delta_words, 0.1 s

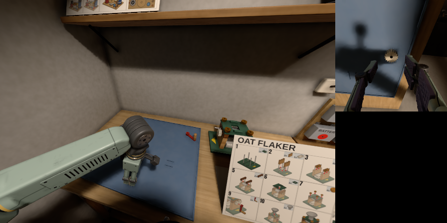R -140 460 240, -23 97 4, -14 0 -99, 57. Base. Camera 549, 0 56 83, 100 0 0

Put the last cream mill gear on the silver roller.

R down 1 tipaway 0 B500500500
